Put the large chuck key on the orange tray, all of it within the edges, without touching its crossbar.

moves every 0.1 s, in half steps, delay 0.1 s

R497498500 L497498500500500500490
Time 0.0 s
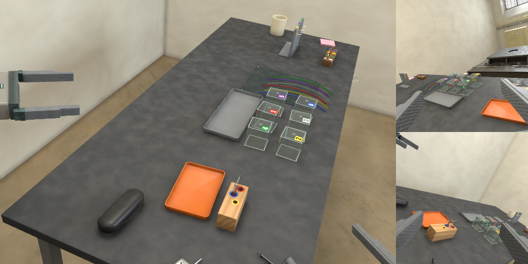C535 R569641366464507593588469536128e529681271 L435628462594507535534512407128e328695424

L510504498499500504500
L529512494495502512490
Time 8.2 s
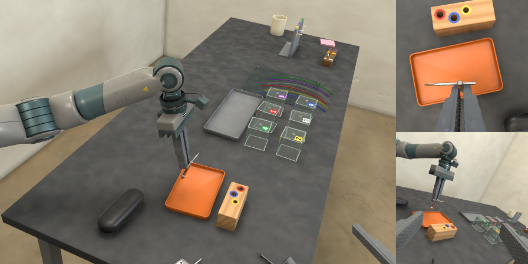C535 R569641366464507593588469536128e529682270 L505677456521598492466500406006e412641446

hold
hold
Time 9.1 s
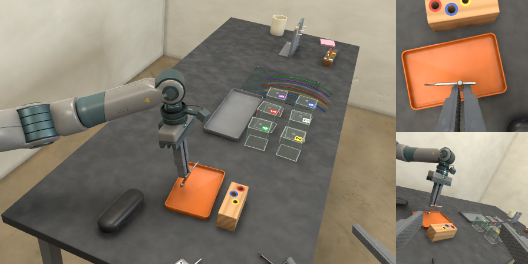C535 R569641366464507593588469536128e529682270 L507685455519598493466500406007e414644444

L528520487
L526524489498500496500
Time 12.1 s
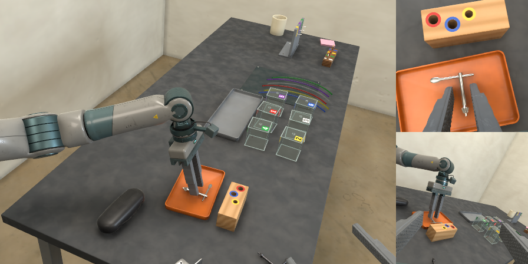C535 R569641366464507593588469536128e529682270 L515693452525596491466500406028e417647440

L487396502
L483396504
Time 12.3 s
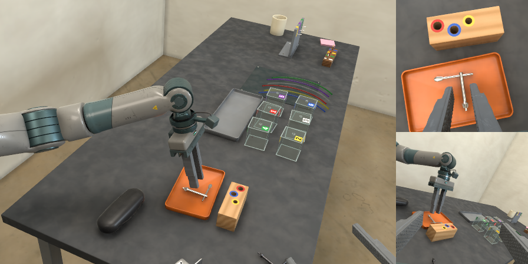C535 R569641366464507593588469536128e529682270 L515685452526596491466500406028e417644442

L485412502
L486434504e507470504
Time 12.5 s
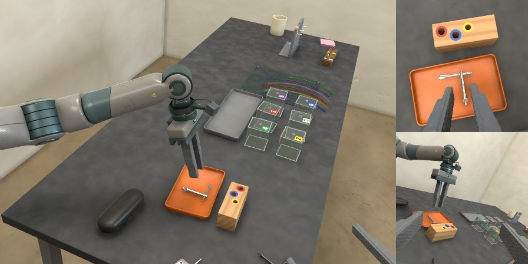C535 R569641366464507593588469536128e529682270 L513675452526596491466500406028e417637444

L492460500e508482500
hold
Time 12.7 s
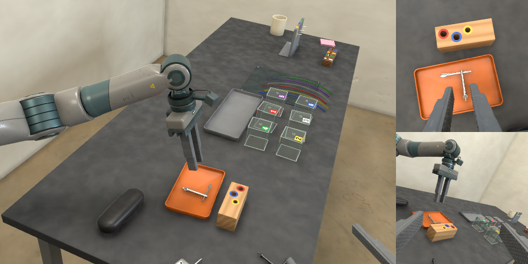C535 R569641366464507593588469536128e529682270 L513671453526596491466500406028e417636445

hold
hold
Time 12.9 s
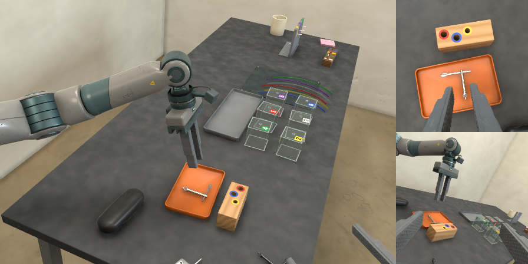C535 R569641366464507593588469536128e529682270 L513670453526596491466500406028e417636445

hold
hold
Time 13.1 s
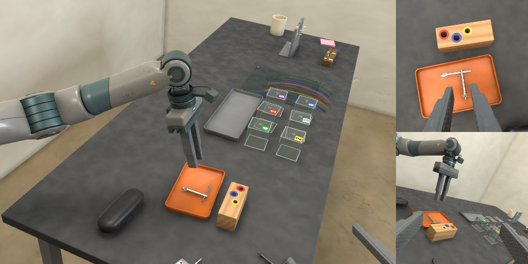C535 R569641366464507593588469536128e529682270 L513670453525596491466500406028e417635445

hold
hold
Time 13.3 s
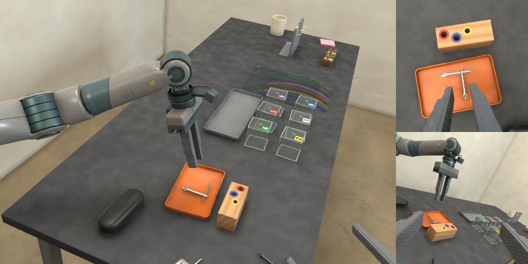C535 R569641366464507593588469536128e529682270 L513670453525596491466500406028e417635445

hold
hold
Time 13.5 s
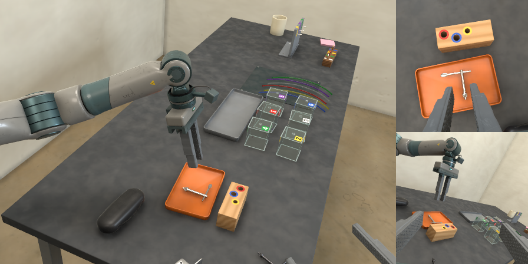C535 R569641366464507593588469536128e529682270 L513670453525596491466500406028e417635445

hold
hold
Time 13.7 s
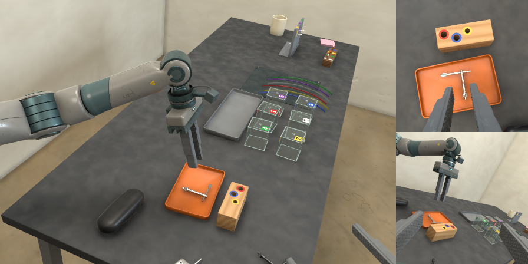C535 R569641366464507593588469536128e529682270 L513670453525596491466500406028e417635445

done
